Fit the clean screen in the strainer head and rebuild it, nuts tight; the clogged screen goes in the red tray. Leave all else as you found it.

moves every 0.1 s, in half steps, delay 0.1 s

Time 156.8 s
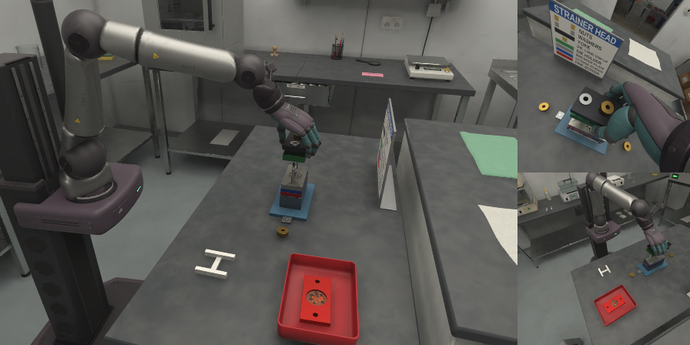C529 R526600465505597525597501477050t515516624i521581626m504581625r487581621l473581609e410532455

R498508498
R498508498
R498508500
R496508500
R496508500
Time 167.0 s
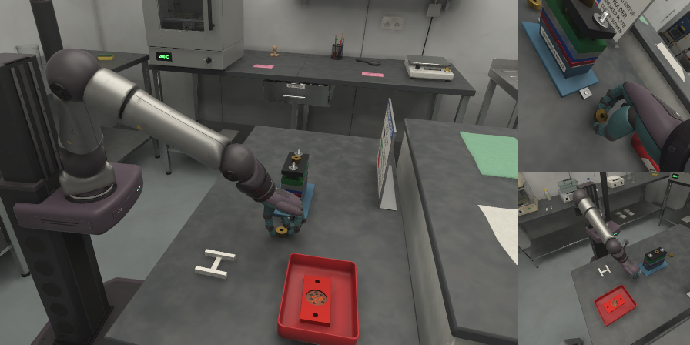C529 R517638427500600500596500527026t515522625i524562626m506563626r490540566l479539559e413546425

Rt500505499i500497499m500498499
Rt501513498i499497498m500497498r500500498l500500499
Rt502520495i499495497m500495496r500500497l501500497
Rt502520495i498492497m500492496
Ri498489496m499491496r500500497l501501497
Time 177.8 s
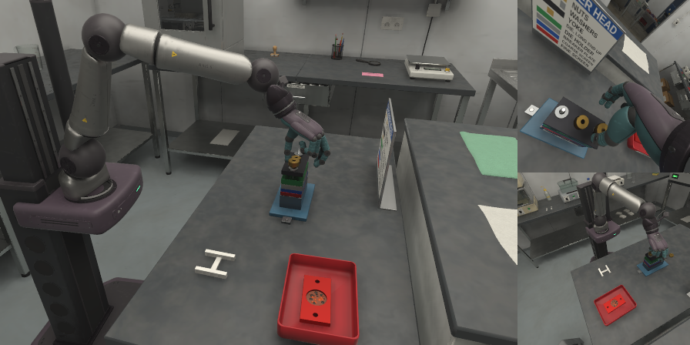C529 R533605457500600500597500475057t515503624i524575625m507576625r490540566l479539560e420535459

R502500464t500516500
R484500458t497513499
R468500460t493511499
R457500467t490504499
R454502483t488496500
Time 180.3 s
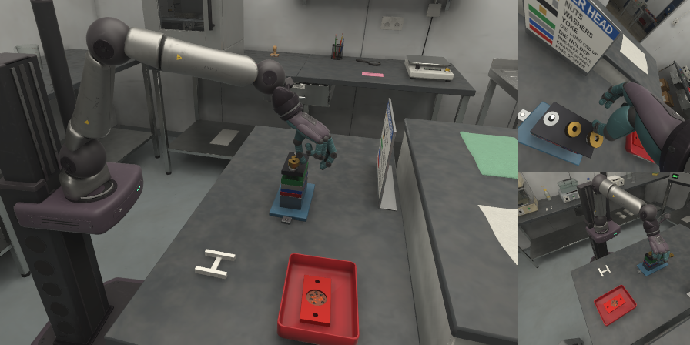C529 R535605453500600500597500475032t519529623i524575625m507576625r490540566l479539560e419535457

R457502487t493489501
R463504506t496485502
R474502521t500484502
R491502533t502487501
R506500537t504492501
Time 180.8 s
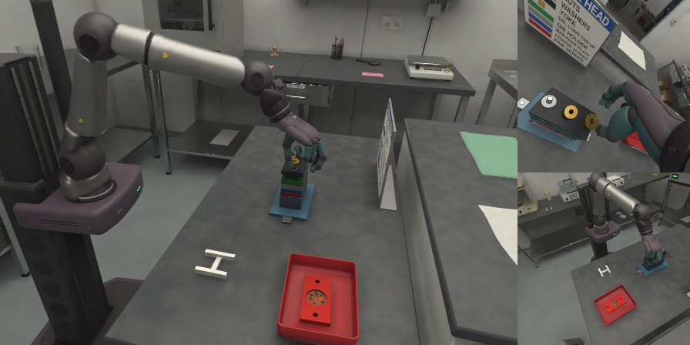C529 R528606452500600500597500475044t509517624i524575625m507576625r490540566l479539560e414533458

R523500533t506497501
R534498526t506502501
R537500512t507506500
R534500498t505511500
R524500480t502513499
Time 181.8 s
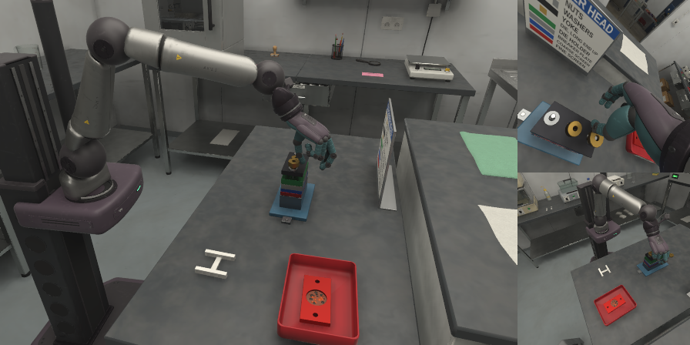C529 R535606453500600500597500475034t522527623i524575625m507576625r490540566l479539560e420535457

R457502491t491488502
R461504510t493484502
R468500519500472502500t498482502
R474496521500436502500t501485501
R476492516500402500500t504499501
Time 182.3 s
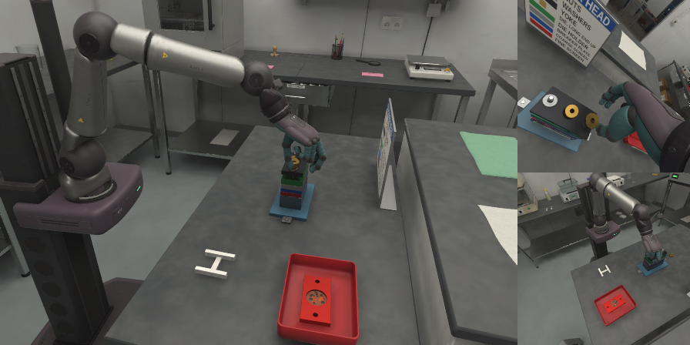C529 R528606451500600500597500477041t509519624i524575625m507576625r490540566l479539560e414533457

R480498514502380500500t504511500i500498500m499498500l500500499e505540380
R486504515502378498500t503507500i500497500m499496500l500501500
R493502509504408496500t502505499i500497500m500497500
Rt502509498i500493499m500494499r500501498l500500498
R496498502t501504500i500499500m500499500r500501500l500499500
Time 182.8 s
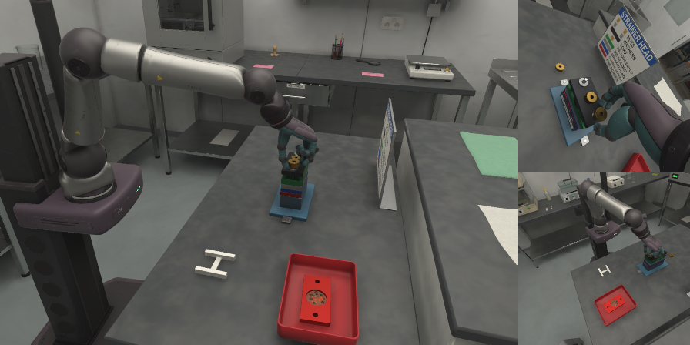C529 R525606455499600499586501551035t515523624i524572625m506572625r490540566l479539559e416541436

Rt500497500r500500501l500500501
Rt500495501
Rt500498500i500500501m500500501
R498500500500502500500t500504500i500496500m500496500
R498500500500504500500i500495500m500495500
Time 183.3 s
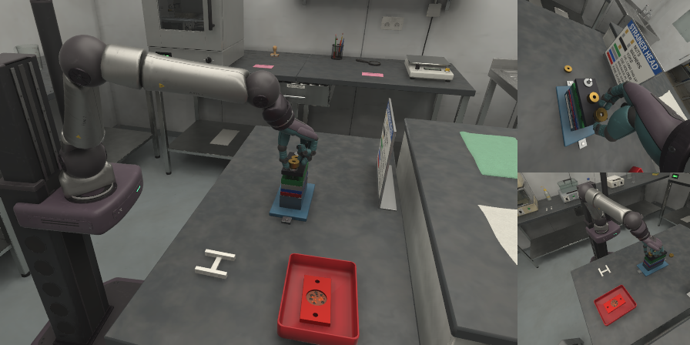C529 R524606455500600500583500555032t515523624i524570626m506570625r490540566l478539560e416541435

R498500500498506500500i500494500m500495500
Rt500500501i500495500m500495500
Rt500498500m500495500
R496500500500502500500i500500499m500495500
R494502499500504500500t501508499i499495499m500497499r500500499l501500499
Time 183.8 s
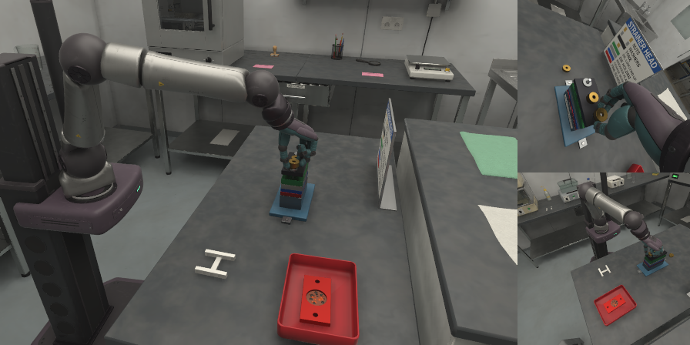C529 R525606455500600500585500553025t515524624i524565626m506564626r490540566l478539560e416541436

R494502499500506500500t502520495i499490497m500492496r500500497l501500498
R494502499500532500500t503529490i498484495m499487493l501500497
R494504501500570502500t503529489i498483494m499485493r500500497
R494502503500602500500i497483494r500500497l501500497
R496502504500616500500t505528490r500500497
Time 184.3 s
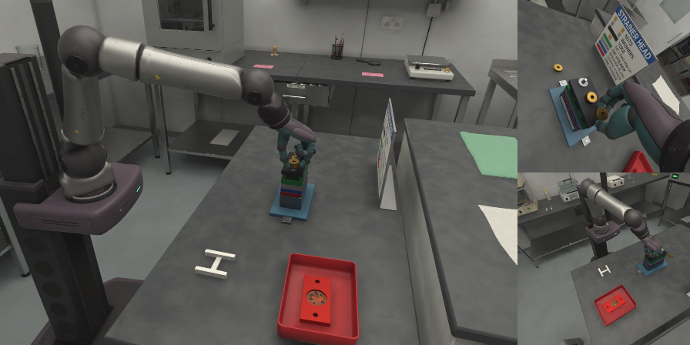C529 R524607455499600499597501525020t512529624i525564625m505563625r490540562l479539556e412535445

R496500504500618498500t507528490i497483494r500500497l500500498
R496500502500616498500r500500497l500500498
R496500504500614498500
R498500504498618498500r500501497l500501498
R498500504498628500500e562522561
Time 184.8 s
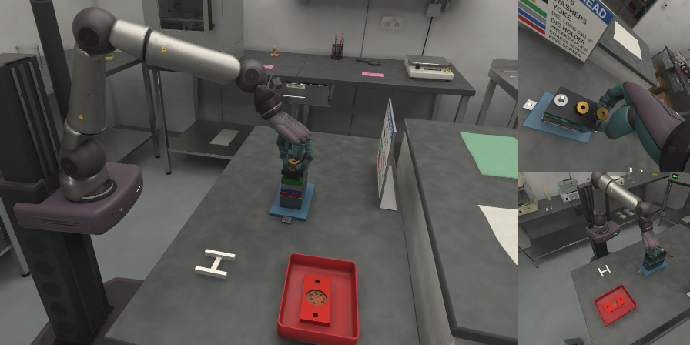C529 R524607455499600501589501454019t512529624i525564625m505563625r490540559l479540553e412531463

R500500504498636500500
R500500504498642500500t508528489i496482494r500501499l500501499
R499500506496620500500
R499500506496578500500
Rt508528489r499501499l500501499
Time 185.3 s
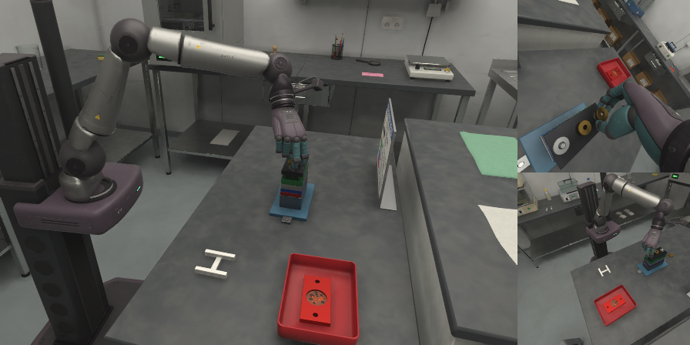C529 R524607456500600500520500402020t513529624i524564626m505563625r490542557l478541552e427538474

hold
hold
hold
R498498500
Ri496480492m500486494r500501500
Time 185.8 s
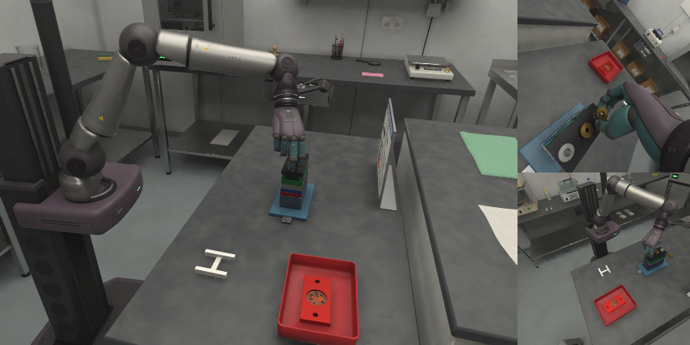C529 R524607456500600499510499401020t514529624i524565626m505563625r490542556l478542551e431541476

hold
hold
R498498500
hold
hold
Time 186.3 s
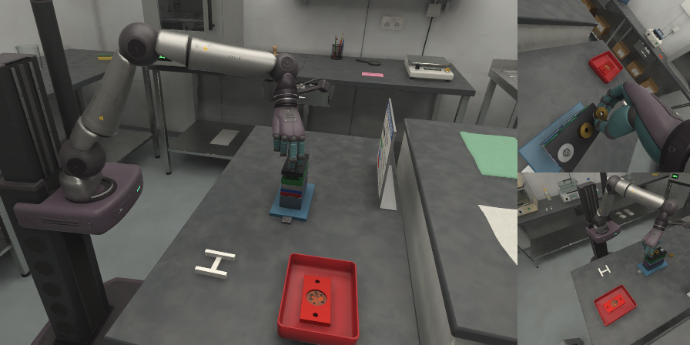C529 R524607456500600499510499401020t516529624i523565626m505562625r490543556l478542551e431540476

Ri498480493m501488495
Rt504527490i498481493m500489495
Rt502513496i499491497m500494498
Rt499500500i499500500m499500500
Rt500498500i499502500m500502500
Rt500496500i499504500m500504500
Rt500495500i500505500m500506500r500498502l500499502
Rm501507499r500499504l500499503
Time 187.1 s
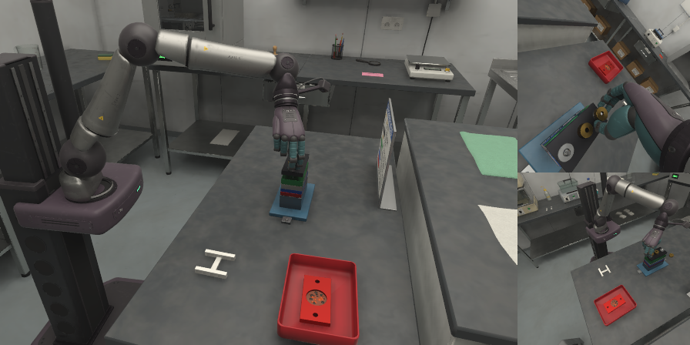C529 R524607456500600500510500401027t516525624i523569626m505566625r490543556l478542551e431540476

Rt499498500m501504500r500497505l500499504
Rr500499506l501498505
R498486500t499498500r500500504l501498504
R500468502t500498500m500501500r500501503l501500502
R505454515500486500500t500495500i500505499m500505500r500500502l500500502
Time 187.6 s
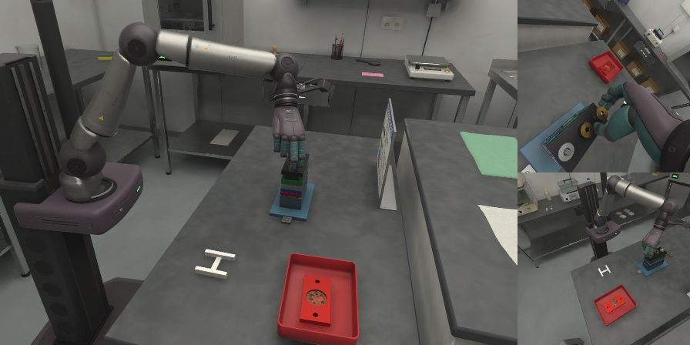C529 R524606456500600500510500401034t515523624i523572626m506571625r490540563l478539557e431540476

R509456533500466500500r500500502
R514468558500440500500
R518486580500418500500r500500501l501500501
R522500595500402500500
R524508601500394500500
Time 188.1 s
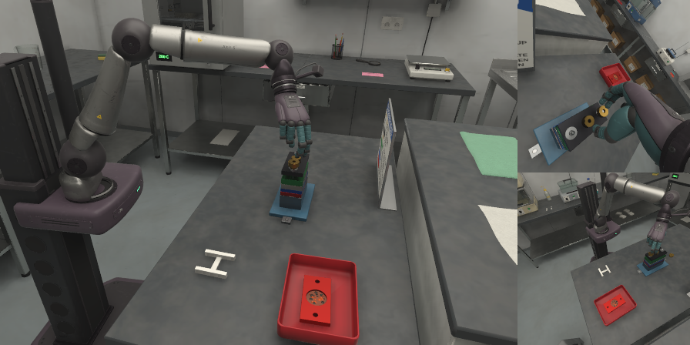C529 R526600464500600500537500407044t515518624i523577625m506576625r490541566l478539559e426538476

R525510603500392500500
R525510605502390500500
R524510601502390498500
R523510591502390498500
R518512578502390498500e520512440
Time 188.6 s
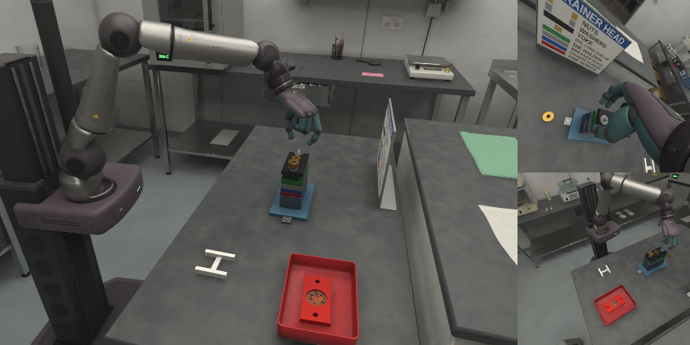C529 R532602487499600499594501465044t515518624i523577625m506576625r490541566l479539560e421535471

R517516568502390498500e536524425
R516536562502412498500
R516568562502444498500
R512600554
R506620537
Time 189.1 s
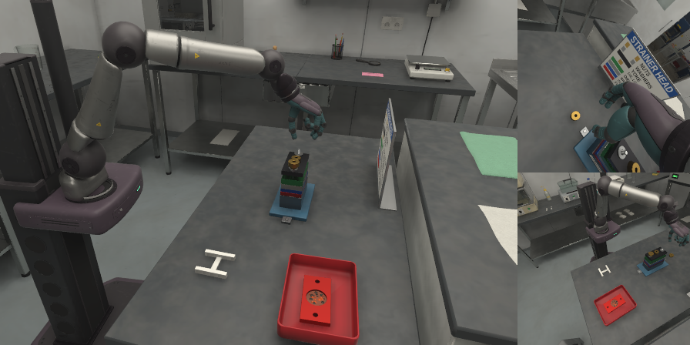C529 R536608500500600499597501523044t515518624i523577625m506576625r490541566l479539560e428539462

R502612516
R500590504
R498558498
R496530498
hold
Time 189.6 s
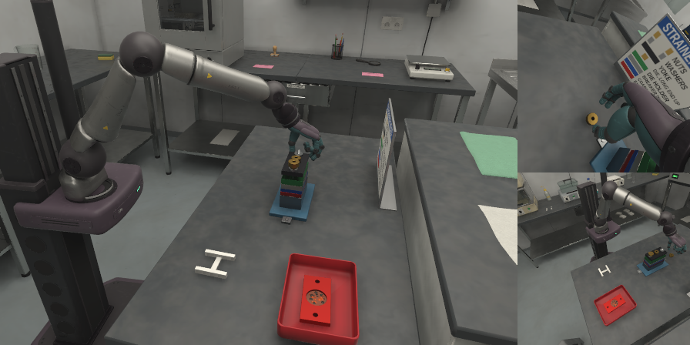C529 R537629505500600500596501527044t515518624i523577625m506576625r490541566l479539560e435544464

hold
hold
R498500498t500501500m500499500
R498510498t500502500
R498520498t501508499i500497500m500496499r500500499l500500499
R498530500t500502500i500499500m500499500r500499500l500499500
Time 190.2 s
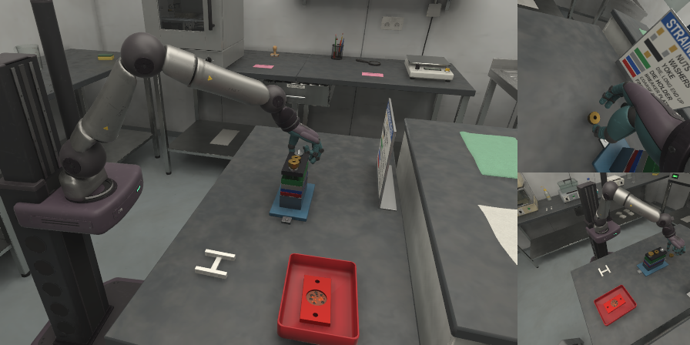C529 R537631505500600500596500527042t515519624i523577625m506576625r490541566l479539559e436544464

R498532500t500507499i500496500m500496499r500500499l500500499
R498530500t500500501i500499500m500499500r500500501l500500501
R496528498t500502501i500496501m500496501
R498520498t500502501i500496501m500496501
R498512498t500504500i500495500m500495500
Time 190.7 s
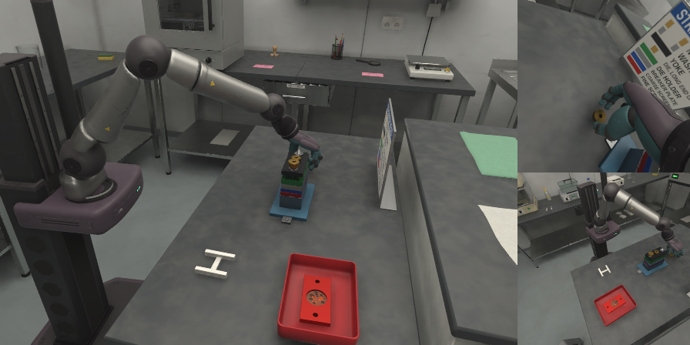C529 R537637505500600500596500527033t515524624i523572626m506571626r490540566l479539560e438546464

Rt500505500i500493500m500494500
Rt500505500i500494500m500495500
Rt500499500i500494500m501500500
Rt500501499i500498499m500498499
Rt500508498i500496499m500495498r500500499l500500499
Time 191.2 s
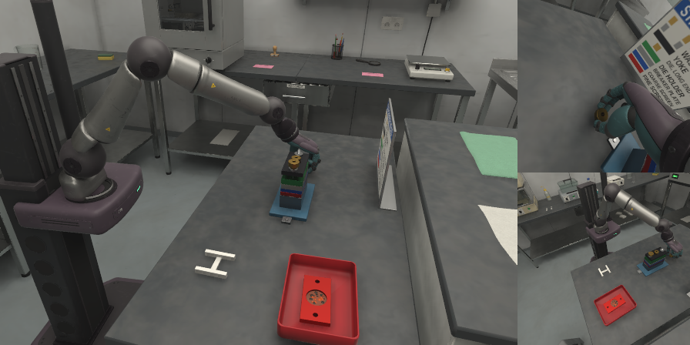C529 R537638505500600500596500527024t515527625i524565626m506566626r490540566l479539560e438546465

Rt501516496i499495498m500493497r500500497l501500497
Rm500494498
Rt501513496i499494498m500494498r500500497l501501497
Rt501513497r500500497l501500497
Rr500500497l500500498
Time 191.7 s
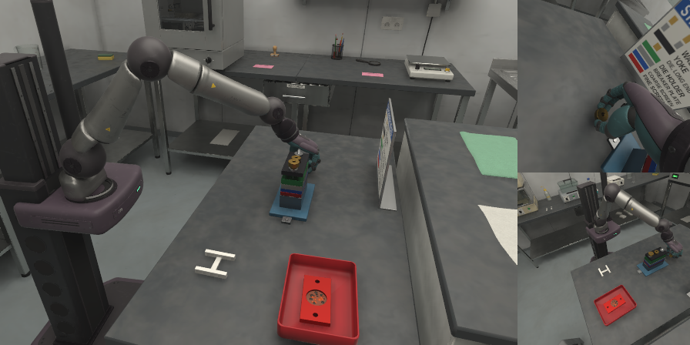C529 R537638505500600500596500527021t515529624i524564625m506566625r490540563l479540557e438546465

Rr500500497l500500498
hold
R498488500r500501497l500501498
R498470500
R498440498
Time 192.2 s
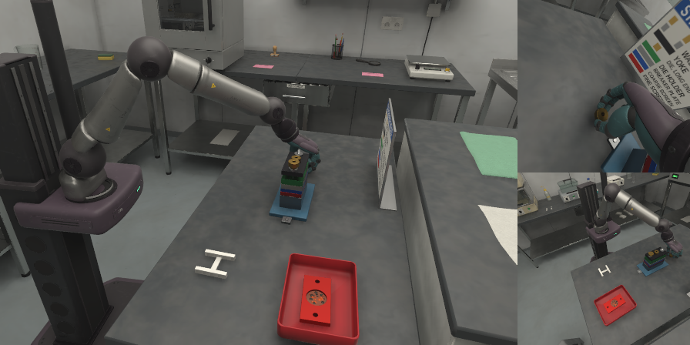C529 R537638505500600500596500527022t515528624i524564625m506566625r490541559l479540553e438546464

R496408498r500501498l500501498
R498382498t502514496m500493497
R498366500t502515495i499493498m500492497
R497362492500498500500t502517495i499492498m499491497r499501499
R492362479500494500500t502518495i499491498e468484477
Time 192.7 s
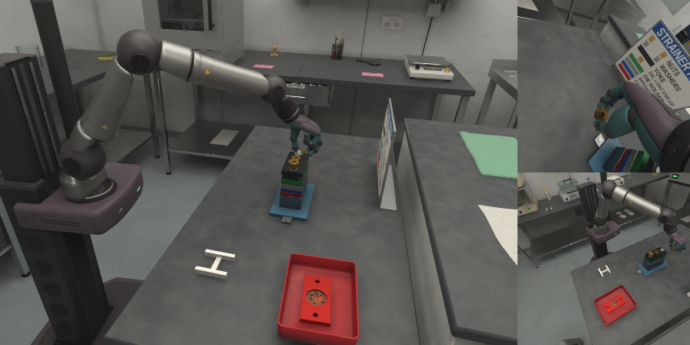C529 R537621505500600500596500527021t516529624i524564625m507565625r490542556l478541551e433542464

R485380454500474500500e475492449
R478406423500446500500r500501500
R473440397500420500500
R469466378502406500500
R470486382502410500500
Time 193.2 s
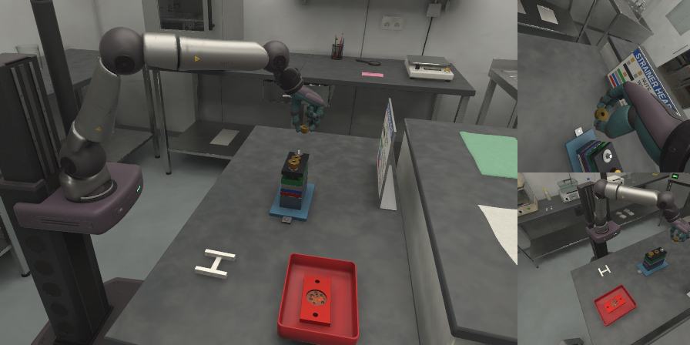C529 R534598495500600499587501549021t516529624i524564626m506565625r490543556l478542551e428541452

R476498403504426500500
R481512434502448500500
R488526461502470500500
R492528479
R495520489
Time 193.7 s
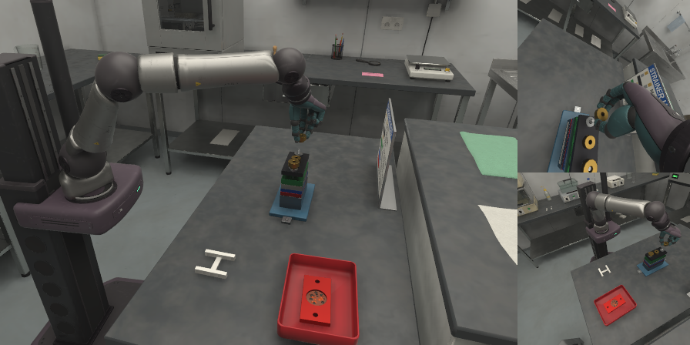C529 R530599477500600500554500584021t516529624i524564626m506565625r490543556l478542551e431550435

hold
hold
hold
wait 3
R496502500
R496506500
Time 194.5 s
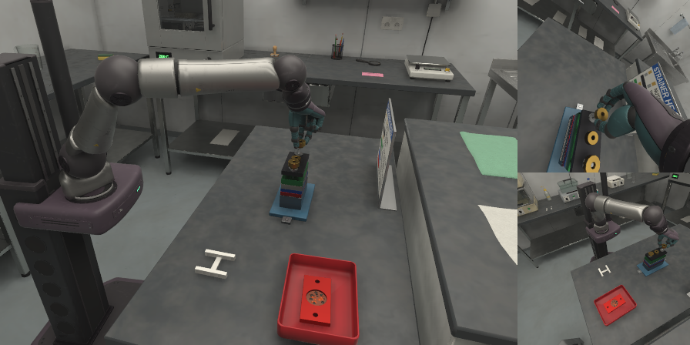C529 R530601476500600500554500584021t516529624i524564626m506565625r490543556l478542551e431551435

R496510500
R496512500
R496514500
R498514500t501517495i498490497
R498514500
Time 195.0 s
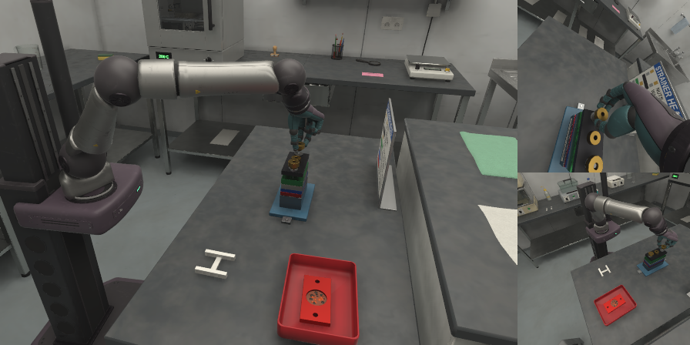C529 R529604476500600500554500584021t516529624i524564626m506565625r490543556l478542551e431551434

R498512500
R498508500
R498498500
hold
hold
hold
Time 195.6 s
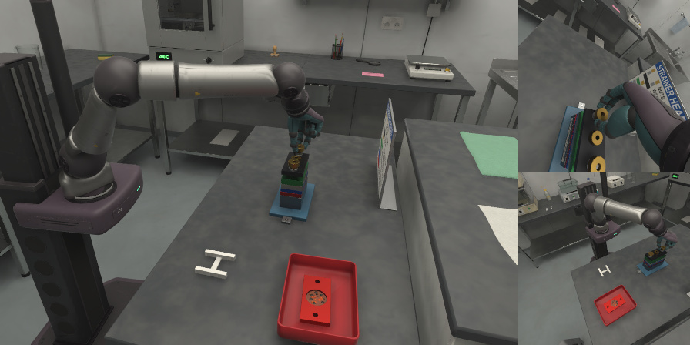C529 R529605476500600500554500584020t516529624i524564626m505565625r490543556l478542551e431551434

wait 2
R498498500500546500500
R498500502498592500500
R498500502498624500500m501493498
R498500502498632498500
R498500500500630498500
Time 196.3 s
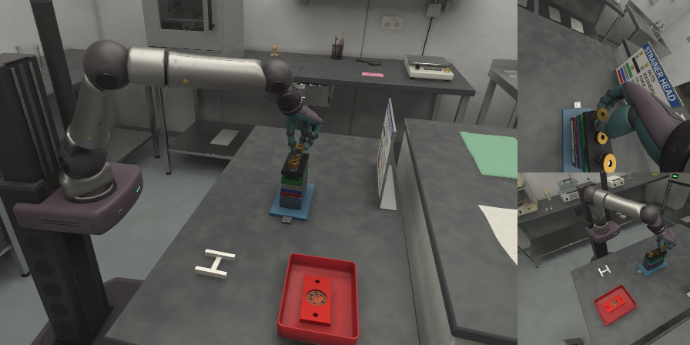C529 R529605476499600499581501559021t515529624i524563626m506565625r490543556l478542551e423542441

R498500500500626498500
R498498500500622498500
R500498500500624498500
R500498500498622498500
R500498500496594498500e532512558
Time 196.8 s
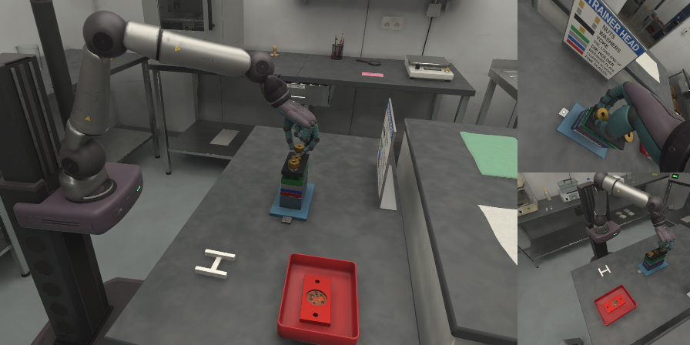C529 R530605476499600501594501466021t514529624i524563625m507565626r490543556l478542551e418533469

R498498500
Rt505517495
hold
R498498500500502500500
hold
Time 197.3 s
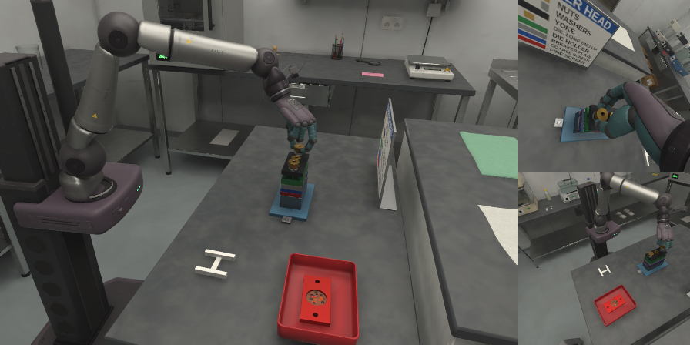C529 R530605476500600500579500438021t515529624i524563626m507565626r490543556l478542551e421534473

hold
Rt502510497i499495498m500495498
Rt500501500i500499500m500499500
Rt500498500i500502500m500502500
Rt500496500i500504500m500504500
R498500500t501494500i500507500m500506500r500499502l500499501
Rt500496500i499506500r500497503l500499503
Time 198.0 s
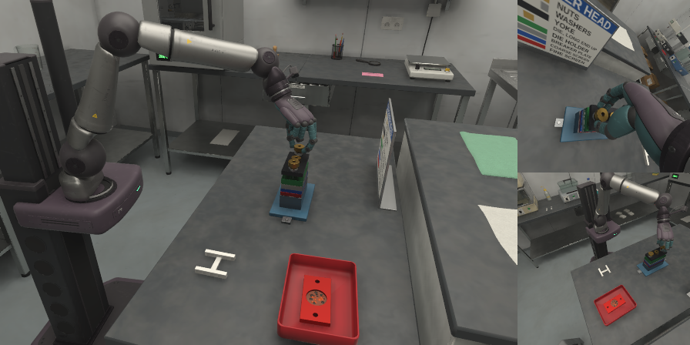C529 R530605476500600500578500438028t515525624i524567626m507569626r490543556l478542551e421534473

Ri499503500m500502500r500498506
Rm500499500r500499505l501499505
R498498496500490500500t500496500i500504500m500503499r500499504
R499500494500468500500r500499503l500500503
R505498492500446500500r500500502l500500502
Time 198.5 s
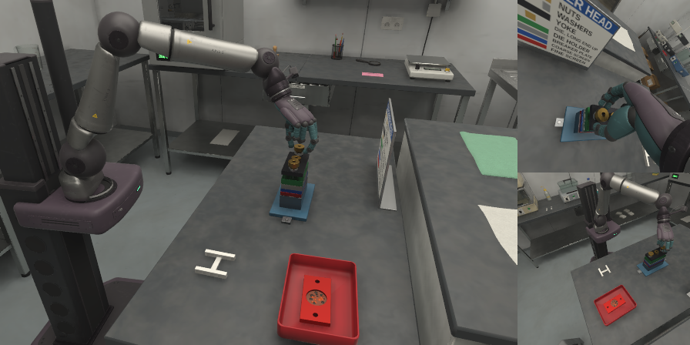C529 R530605476500600500580500440038t515520625i524573626m507573625r490540563l479540557e421534473

R517498490500432500500r500500502l500500502
R529496495500438500500
R536496506500460498500r500500501
R539496514500480498500l501499501
R541498512t500506499
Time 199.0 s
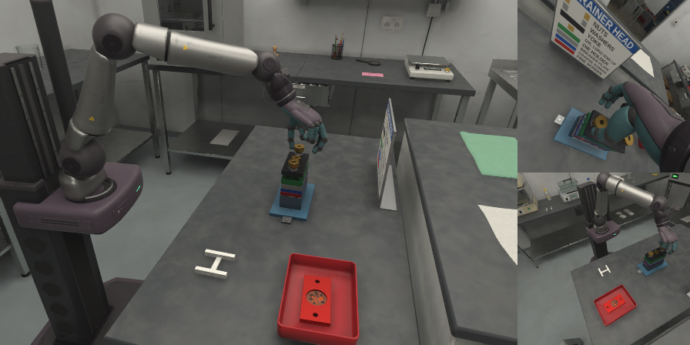C529 R535605477500600499597500474051t514510625i524575626m507575625r490540566l478539559e422535466

R540498502t501511499
R532500485t499514499
R515498469t498513499
R496498461t496509499
R480498460
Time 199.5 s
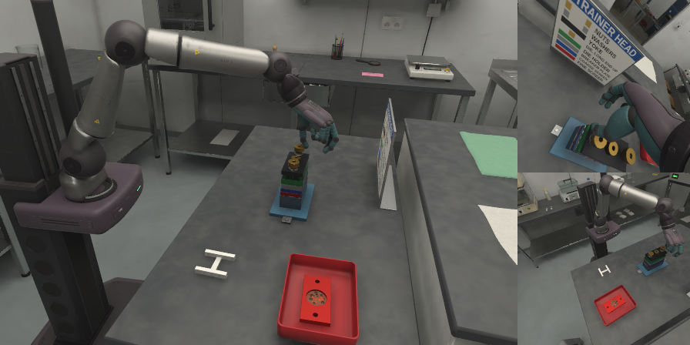C529 R541605475500600500597500475036t519524624i524575626m507575625r490540566l479539560e427538465

R465500466t494500500
R458500477t493495501
R456502493t494490501
R463502510t497487502
R477502528t500486502
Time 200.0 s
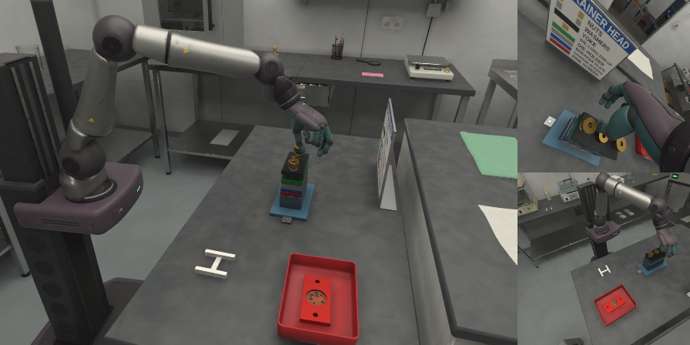C529 R534605470500600499597500475035t510525623i524575626m507575625r490540566l479539560e420535464

R496502536t503488501
R514502540t505492501
R529500533t507496501
R536500524t510502501
R538500506t510509501
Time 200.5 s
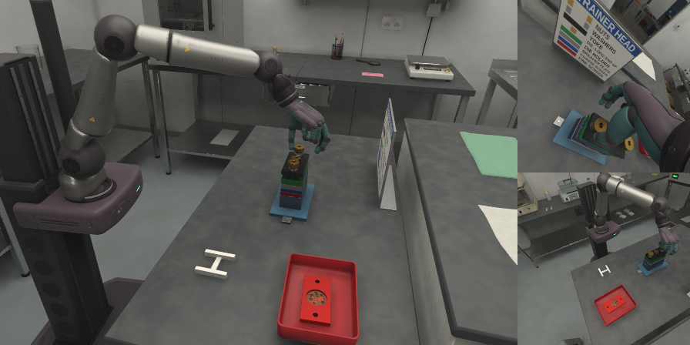C529 R537605477500600500597500476056t512504624i524575626m507575625r490540566l479539560e423536466

R532500487t507514500
R517500472t502515499
R498498462t499513499
R480498462t496509499
R466498464t493504500
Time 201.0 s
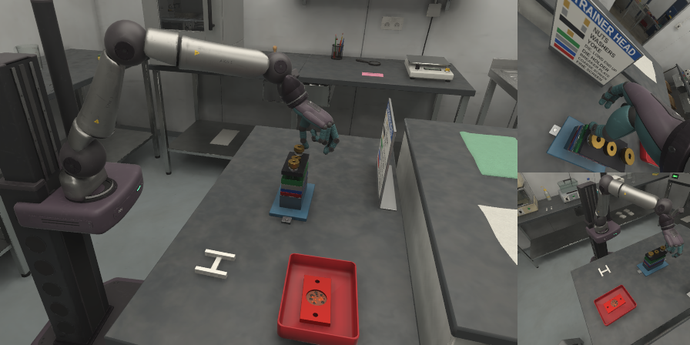C529 R540605474500600500597500475035t524525623i524575626m507575625r490540566l479539560e426537465

R457500473t491498500
R455502491t489491501
R461504510t491486502
R477504528t495482503
R496504536t499484502
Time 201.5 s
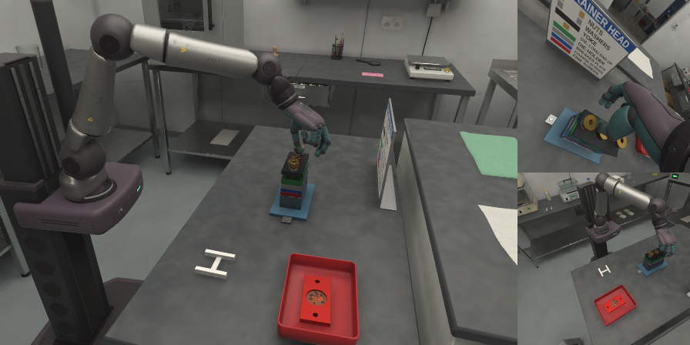C529 R534605471500600499597500475034t510527623i524575626m507575625r490540566l479539560e420535464

R514502540t504488501
R527502533t507493501
R536502524t510500501
R537500508t511507501
R531500489t509514501
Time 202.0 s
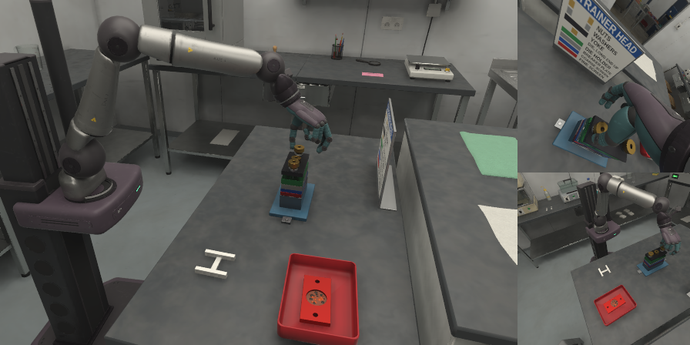C529 R538605478500600500597500476057t515503624i524575626m507575625r490540566l479539560e425537466

R517498472t504516500e514512483
R498498462t500515500
R480498460t497511499
R466500462t493506499
R457502473t491499500
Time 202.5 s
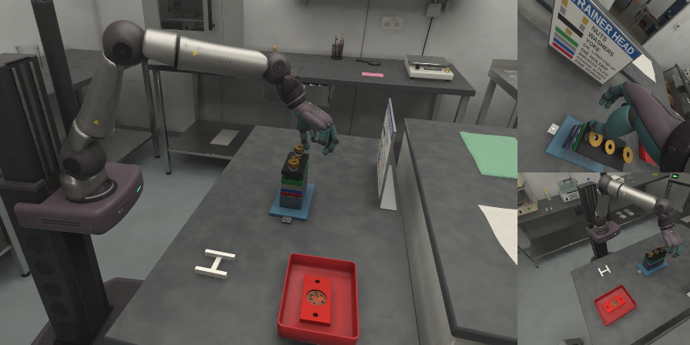C529 R540605473500600500597500475033t525527623i524575626m507575625r490540566l479539560e426538464

R455504489t489492501
R459504510t490485502
R465504529t494481503
R474502536t498481503
R485500529t503487502
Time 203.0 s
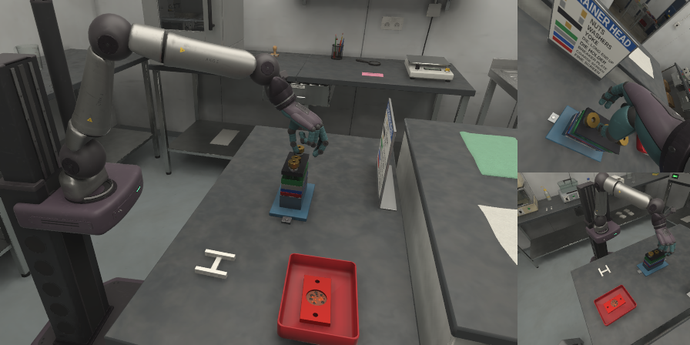C529 R533606472500600500597500475040t508521624i524575626m507575625r490540566l479539560e420535464

Rt504494500
Rt504503500
R496500500t503506500
hold
R500498500
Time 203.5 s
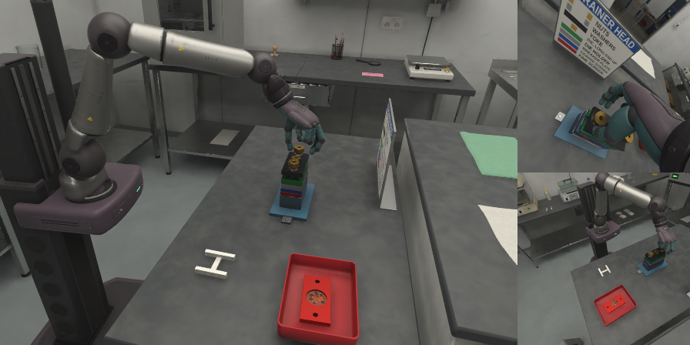C529 R531606475500600500597500475044t514516625i524575626m507575625r490540566l479539560e418534465

R515498506
R535498512
R545500513
R548500507t502506499
R539500492t502511499
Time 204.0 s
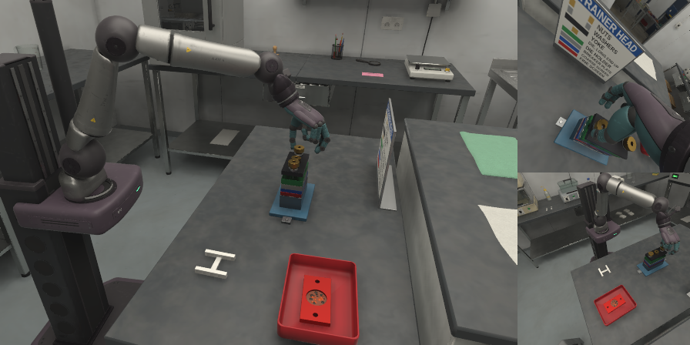C529 R536606478500600500597500475051t515509625i524575626m507575625r490540566l479539560e423536466

R525500476t499513499
R506498464t497510499
R488496459t496507499
R472498461t495503499
R461500468t493497500
